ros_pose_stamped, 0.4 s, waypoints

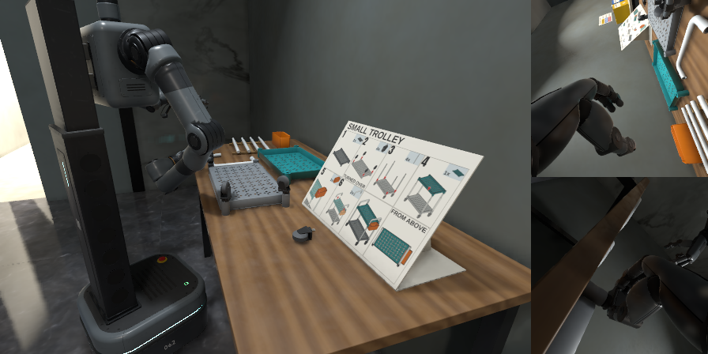R 323 -97 72, 83 -55 9, 54 84 9, 25, tips 17 23 123, 25 59 125, 6 70 124, -14 43 57. L 469 163 245, 90 -31 -31, 22 93 -28, 61, tips 17 -8 123, 27 -85 125, 6 -86 125, -13 -40 66. Base. Camera -319 -1105 413, 65 68 -35, 72 -69 0
right_pose: {position: {x: 0.3233, y: -0.0974, z: 0.0720}, orientation: {x: 0.221, y: 0.635, z: -0.181, w: 0.718}}
right_gripper: {position: 0.0248}
right_thumb: {thumb_x: 0.0174, thumb_y: 0.0233, thumb_z: 0.1233}
right_index: {index_x: 0.0246, index_y: 0.0592, index_z: 0.1247}
right_middle: {middle_x: 0.0056, middle_y: 0.0700, middle_z: 0.1243}
right_ring: {ring_x: -0.0136, ring_y: 0.0435, ring_z: 0.0565}
left_pose: {position: {x: 0.4694, y: 0.1631, z: 0.2447}, orientation: {x: 0.010, y: 0.811, z: -0.182, w: 0.556}}
left_gripper: {position: 0.0613}
left_thumb: {thumb_x: 0.0168, thumb_y: -0.0079, thumb_z: 0.1235}
left_index: {index_x: 0.0271, index_y: -0.0854, index_z: 0.1248}
left_middle: {middle_x: 0.0056, middle_y: -0.0860, middle_z: 0.1245}
left_ring: {ring_x: -0.0131, ring_y: -0.0398, ring_z: 0.0662}
base: {forward: 0.0000, left: 0.0000, turn_left: 0.000}

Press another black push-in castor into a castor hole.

right_pose: {position: {x: 0.3229, y: -0.0974, z: 0.0606}, orientation: {x: 0.221, y: 0.636, z: -0.181, w: 0.717}}
right_gripper: {position: 0.0094}
right_thumb: {thumb_x: 0.0209, thumb_y: 0.0555, thumb_z: 0.1121}
right_index: {index_x: 0.0236, index_y: 0.0455, index_z: 0.1192}
right_middle: {middle_x: 0.0056, middle_y: 0.0509, middle_z: 0.1169}
right_ring: {ring_x: -0.0136, ring_y: 0.0435, ring_z: 0.0566}
left_pose: {position: {x: 0.4694, y: 0.1630, z: 0.2446}, orientation: {x: 0.010, y: 0.811, z: -0.182, w: 0.556}}
left_gripper: {position: 0.0616}
left_thumb: {thumb_x: 0.0168, thumb_y: -0.0076, thumb_z: 0.1235}
left_index: {index_x: 0.0268, index_y: -0.0847, index_z: 0.1248}
left_middle: {middle_x: 0.0056, middle_y: -0.0862, middle_z: 0.1245}
left_ring: {ring_x: -0.0132, ring_y: -0.0399, ring_z: 0.0661}
